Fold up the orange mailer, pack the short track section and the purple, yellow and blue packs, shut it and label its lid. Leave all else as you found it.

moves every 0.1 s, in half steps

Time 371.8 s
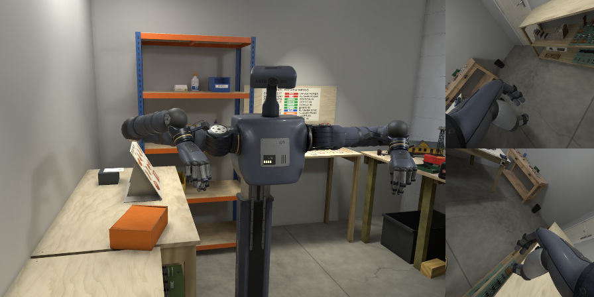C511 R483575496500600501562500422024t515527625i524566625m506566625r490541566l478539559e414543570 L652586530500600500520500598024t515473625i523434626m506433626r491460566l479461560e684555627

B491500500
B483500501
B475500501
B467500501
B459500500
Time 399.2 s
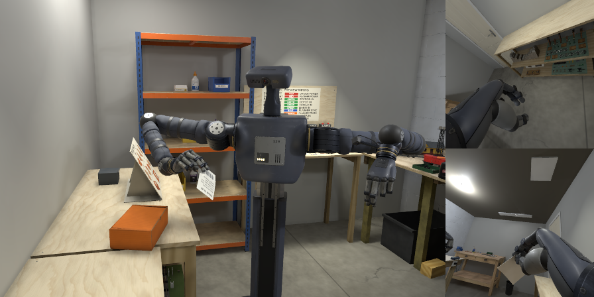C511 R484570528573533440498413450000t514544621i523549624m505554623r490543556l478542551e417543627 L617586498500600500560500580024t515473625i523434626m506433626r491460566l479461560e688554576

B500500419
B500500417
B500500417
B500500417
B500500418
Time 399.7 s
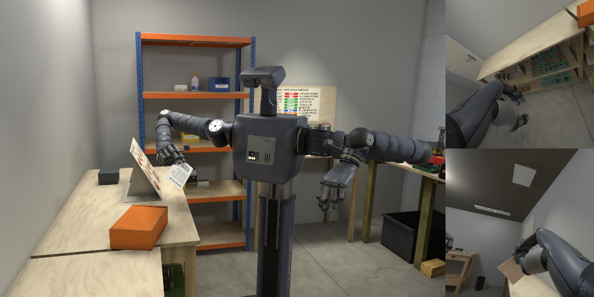C511 R461570554551533420483413453000t514544621i523549624m505554623r490543556l478542551e428543669 L578586484500600500582500557024t515473625i523434626m506433626r491460566l479461560e671554536

B500500418
B500500420
B500500423
B500500427
B500500430
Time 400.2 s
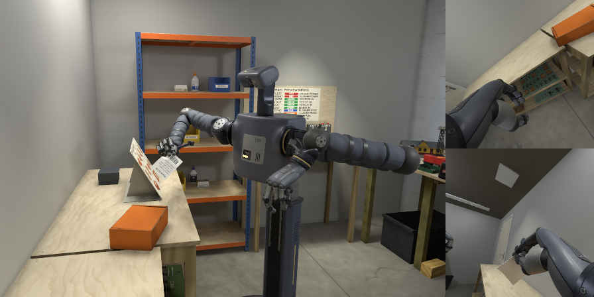C511 R448570584525533409470413460000t514544621i523549624m505554623r490543556l478542551e451543704 L540586483501600500595499531024t515473625i523434626m506433626r491460566l479461560e643554505

B500500434
B500500439
B500500444
B500500449
B500500455
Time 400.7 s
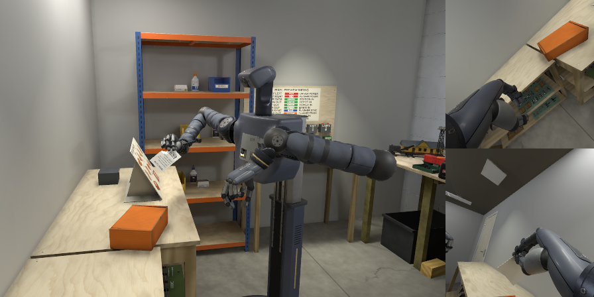C511 R445570608505533406462413468000t514544621i523549624m505554623r490543556l478542551e474543725 L512586489501600500600500509024t515473625i523434626m506433626r491460566l479461560e616554488

L502500499 B500500462
B500500469
R500500498 B500500476
B500500483
R500500498 L502500498 B500500490
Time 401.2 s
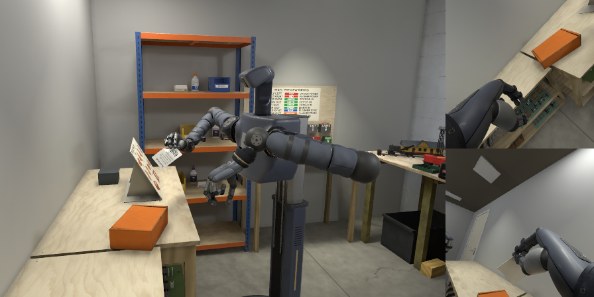C511 R445570618496533406459413472000t514544621i523549624m505554623r490543556l478542551e487544733 L501586493500600500600500500024t515473625i523434626m506433626r491460566l479461560e602554482

hold
hold
R493508477495514495500 L459512519500518500500
R482516453491528489500 L418524540500536500500
R463522443490534487500t511529483i494477485m500484490 L400530546500542500500
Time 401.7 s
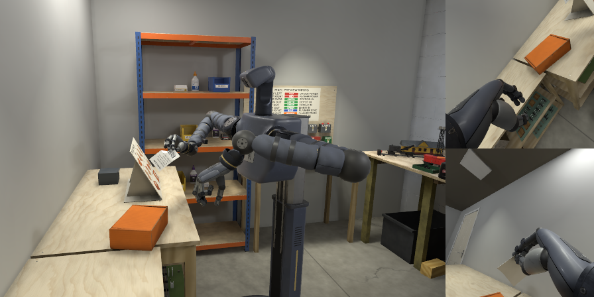C511 R442572612484529405451415482000t514544621i523549624m505554623r490543556l478542551e483549732 L490589499500600500598499482024t515473625i523434626m506433626r491460566l479461560e592552477

R453524442490534487500 L400528546500542500500
R461522441490534487500 L405526549500542500500
R473522440492536487500 L409526549500540502500
R485524440492536487500 L407526547502540502500e382496495
R495524443492536487500 L403528546502542502500
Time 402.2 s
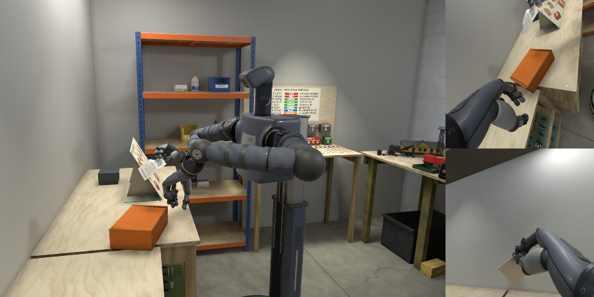C511 R433578596458523412439421508000t514544621i523549624m505554623r490543556l478542551e463574717 L463597512501600500584499445024t515473625i523434626m506433626r491460566l479461560e560550471

R498526449490536487500 L403526546500542502500
R498526453490534487500t511526486i495479487m500486491 L405528549500542502500
R494526451492534487500t510519491i495482490m500489494r500501499e474586388 L407528547500542502500
R486524448492534487500t510518492e483578381 L407526547500540502500
R483528445490534487500t510520490i495481489m500489493e495572378 L406526545500540502500
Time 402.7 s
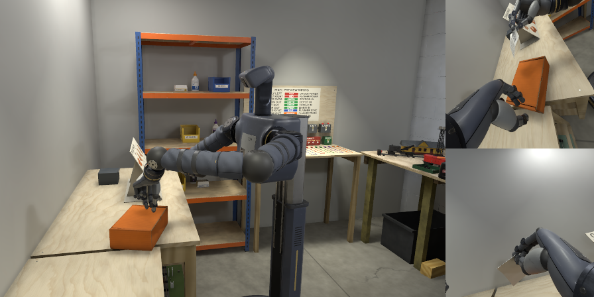C511 R430585583435523428436431535000t514544622i524549624m504553623r490544556l478542551e454599688 L437604525500600500556500417024t515473625i523434626m506433626r491460566l479461560e526554479

R483530445490534487500t510519491i495482490m501490494 L406528545500542500500
R484528450489532489500 L410526545500540500500
R484528454491532489500t510521489i495481489 L416524544500536502500
R484530454493526489500e530542407 L444514529500524502500
R484534452495520491500t510524488m498489494e538538424
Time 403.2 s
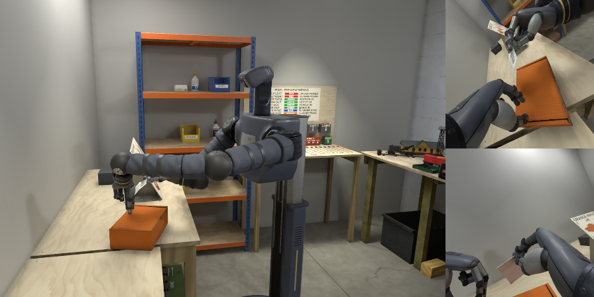C511 R424594570420526446443442558000t514543622i523549624m507553622r490544555l478542551e459614659 L417610535501600501528500404024t515473625i523434626m506433626r491460566l479461560e498560501

R484536452497512496500
R486534454t511525487i495480488m498488493
R489524472t511524488i495481489
R495510491t511520490i496483490m498491494
L498500504
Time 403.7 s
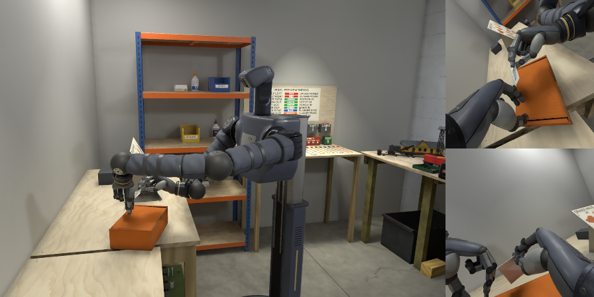C511 R421600562418526449444443561000t514543622i523549624m506553622r490544555l478542551e463617649 L417610535500600500528500404024t515473625i523434626m506433626r491460566l479461560e498560501

Rt510520491m498491495
Rt511520491
R500500500i496483491m500491495
R500508502
R505526505 L500500500
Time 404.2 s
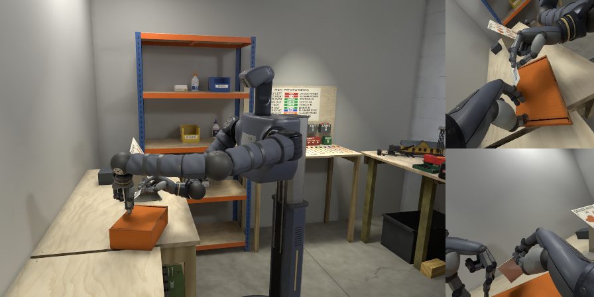C511 R421602562418526449444443560000t514543622i523549624m506554622r490544555l478542551e463617649 L417610535500600500528500404024t515473625i523434626m506433626r491460566l479461560e498560501

R515540506
R523538507
R526532505
R524534505e512510503
R522536505e512508503
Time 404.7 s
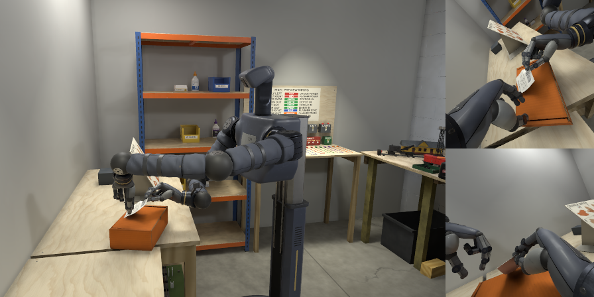C511 R427612564418526449444443560000t514543622i523549624m506554622r490544555l478542551e468621651 L417610535500600500528500404024t515473625i523434626m506433626r491460566l479461560e498560501

R518538504e514510504
R516538502
R512536501
R508532501
R504516500
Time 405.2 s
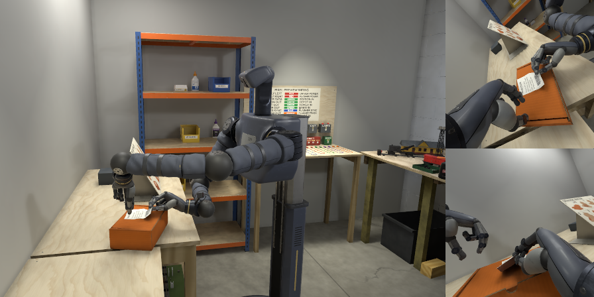C511 R431621564418526449444443560000t514543622i523549624m506554622r490544555l478542551e472624652 L417610535500600500528500404024t515473625i523434626m506433626r491460566l479461560e498560501

hold
R500502502t511521490i496483490
Rt511520490
R500502502500502500500t511526486i495480488m499488493 L501502508
R502502500500508500500t512530483i495479487m499486492 L501506524
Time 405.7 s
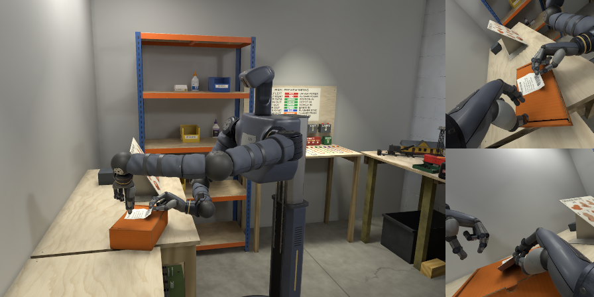C511 R431621564417526450445443561000t514544622i522549624m503554622r490544555l478542551e472624652 L417611536500600500529500404024t515473625i523434626m506433626r491460566l479461560e498560501

R502502500500510500500t512531481i495478486m500485491 L501510536
R502502500500510500500 L501512542e495500505
R502500500500512500500t511526486i495480488m498488493e521508480 L501512542e495498505
R502500498500512500500t510520490i496483490m498491495 L501512542
R502500500500510500500t510522489i495482490m498490494e522510483 L502510534
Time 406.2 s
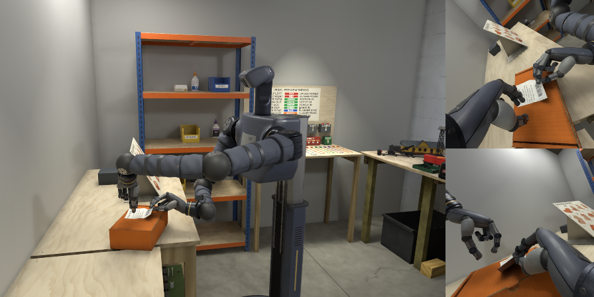C511 R431621564413526459452443566000t514544622i522549624m506554623r490544555l478542551e476625647 L418614547500600500528500404024t515473625i523434626m506433626r491460566l479461560e497561503

Rm499489494 L502504518
Rt511522489i496483490
R500500500t511526486i495481489m500487493 L500500500
Ri495481488
Rt510520490i496484491m499490495 L500502512
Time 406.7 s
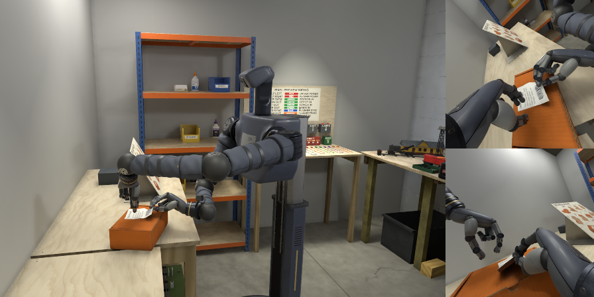C511 R431621564412526460452443567000t515544622i523548624m509554623r490544555l478542551e478626646 L418614549500600500529500404024t515473625i523434626m506433626r491460566l479461560e496562503

L499504538
L496514560
L496530562
L498540546
L499538520
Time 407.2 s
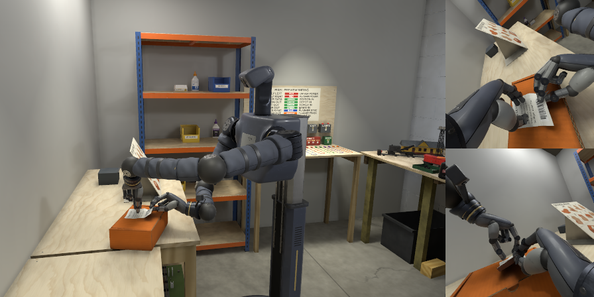C511 R431621565412526460452443567000t515543622i522549624m508554623r490544555l478542551e478626646 L417621562501600500528500404024t515473625i523434626m506433626r491460566l479461560e493565508

L500532504e501510504
L500526498
L500520498
Rt511525487i496482490m497489494
Rt511529484i496480488m497487492 L500520498
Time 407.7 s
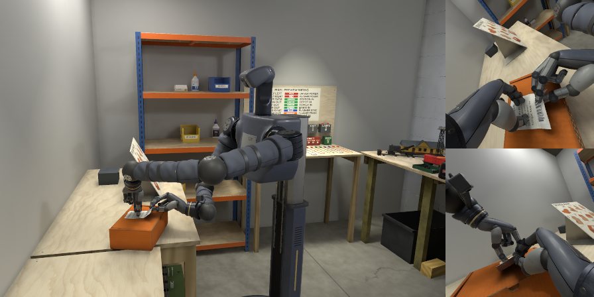C511 R431621564412526460452443567000t515543622i523549624m506554623r490544555l478542551e478626646 L417624562500600501529501404024t515474625i523435625m506434625r491460566l479461560e493567509

Rt511532481i495478487m498485491 Lt500499499i501498500
hold
Rt507520490i496486493m497491495 Li501497500
Rt501503499i499498499m500498499 Lt500499500i500497501
Rt500499500i500501500m501501500 Lt501492499i500501500m500503499r500500499l500500499
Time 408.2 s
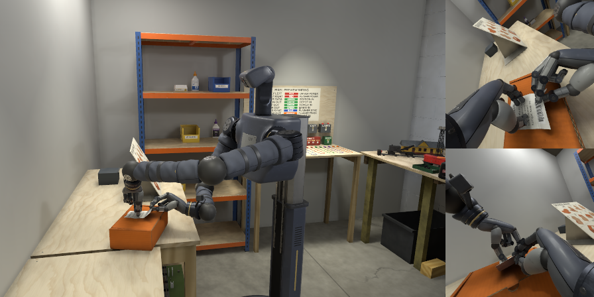C511 R431621564412526460452443567000t514542622i524549624m506554623r490544555l478542551e478626646 L417624562500600501529501404025t515474624i524434625m506434625r491460566l479461560e493567509

Rt500497500i500503500m501503500 Lt501484496i499506499m500507498r500500497l500500497
Rt501497500i500504500m500504500 Lt503475492i498511497m499511496
Rt502494500i500510500m500507500r500499501l500499501 L500514496t502482494i498509498m499508497r500500497
Rt503489501i500513501m500510502r500496503 Lt499512504i501494502m500494502r499500502l500500502
Rt503488501i500511501m500507502r500496505l501498505 Lt498519506i502489504l500500502
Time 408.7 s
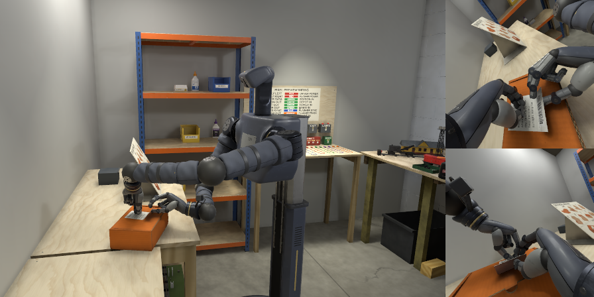C511 R431621565412526460453443567014t512534623i523561625m507564624r490541557l478541552e478626646 L417625562500600501528501404003t516460621i522442623m506441623r490460564l479461558e493567509

Rt504488502i500507501r500498506l501499504 Li502486504r500500502
R500500496t505490502l500500505 L502510496t499511502i502488503m501494502r500500501l500500501
Rt506491501r500500503l501499504 Lt499508502i501490502
Rt506491501r500500502l501499504 Lt500507502i501490502m500496502
Rt507492501r500500502 L500512498t500506501i501490502
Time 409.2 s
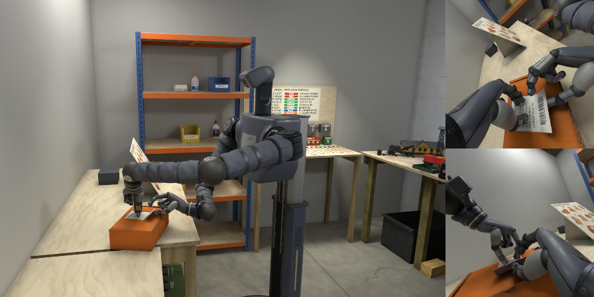C511 R432621565412526460453443567024t513527623i523565625m507565625r490540564l479539559e478626646 L417625562500600501529501404023t515472624i524433626m506434625r490460566l478461559e493567509

R499500496t506493502r500500502 Lt500506501i501492501
Rt506494502r500500502
R503500494t506495502
R515498494 Lt500503500
R529496492t505496501e529512494 Li501497500
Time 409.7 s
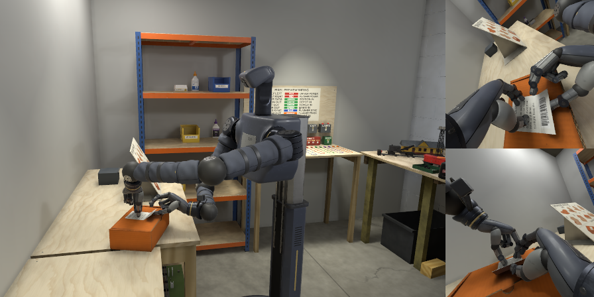C511 R433621565412526460453443567028t514522625i523565625m507565625r490540566l479539560e478627646 L417624562500600501528501404029t516476625i524429626m506434625r490460566l478461559e493567509

R541494491t506499500e541518493
R547486496t506501500e539516495 Lt498499500i500499500
R546470502t506503500e536514501 L500514498i500500501
R537464507t506504499e534512502 Lt496497500i499501501m501497502
R522474505t507507499 Lt495496500i499502501
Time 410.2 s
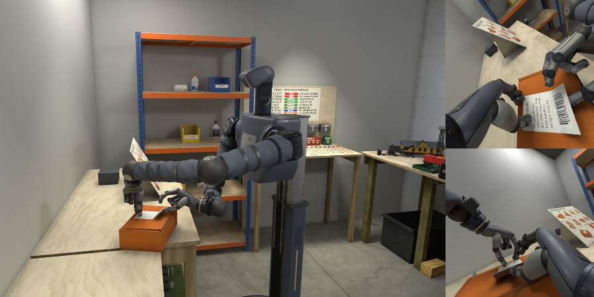C511 R442617565412526461453442567031t513520626i523565625m507565625r490540566l479539560e488631646 L417624563501600500529500404031t521476625i525430626m507431627r490460566l478461559e493566509

Rt508509498 Lt491495500i499503500m500501500
Rt508510498 Lt490495499i499503499m500502498
Rt501506499 Lt494496499i499504499
Rt496501500 Lt500499499m500501499
Rt495499500
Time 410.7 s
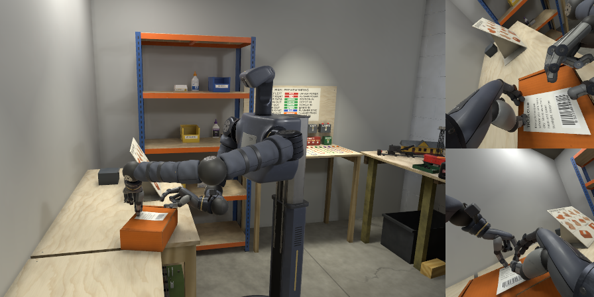C511 R444615565412526460453443567022t517529624i523565625m507565625r490540566l479539560e489631646 L417624563500600501529501404025t513473624i524431626m507433625r490460566l478461559e493567509

R495504495t497499500 Lt501499500i499504499
R495504495 Lt502499500i499504499
Li499505499
hold
Lt502501501
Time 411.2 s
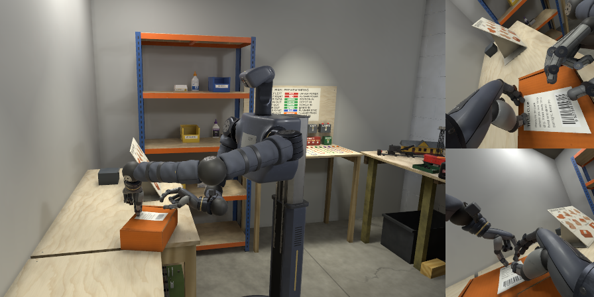C511 R443616565412526460453443567022t515528624i523565625m507565625r490540566l479539560e488631645 L417624563500600501529501404022t514471624i523435625m507433625r490460566l478461559e493567509

Rt500498500i500503500m499503500
R501492504t500489500i500511500m499511500 L507514493
R508478513t500487500i500513500m500514500 L517514490t502502501
R512472520506494503500 L527512491t503504501i501499500
R511470522513486508500i500505500 L533512492i501499501m500500501
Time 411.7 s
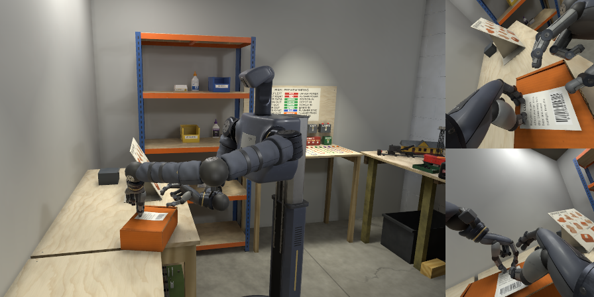C511 R445611568413526458451440564048t515516624i523578625m507579625r490540566l479539560e488631648 L420625561500600500529500404019t514469624i523436625m507434625r490460566l478461559e495567506

R509470525517480510500 L539512495t504507502i501498501
R505472527521478511500 L543512495
R500474530523476513500 L545512494t502505501i500498501
R498476530523474513500e454472579 L549512494i500498500m500499501
R494478531521474513500e452464581 L551512494e530494468
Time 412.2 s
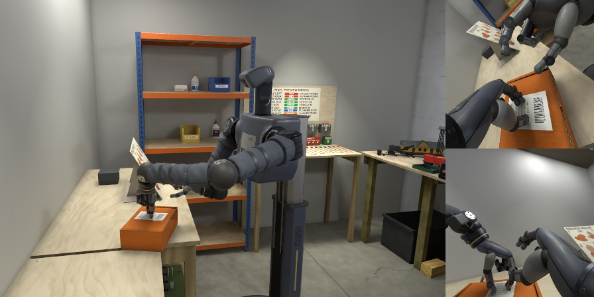C511 R446604575421527444447424538050t515515624i523579625m507580625r490540566l479539560e479627667 L431625561499600500529500404025t515474625i524434626m506434625r490460566l478461559e502567497

R490480533521476513500e455456583 L549512494i500498500
R488482535523476513500 L547510494t502501500
R486484534523476513500 L545510496i501500500
R484484534521476513500 L537510497t501500500i500501500m500498501
R483486536521474511500 L533508496
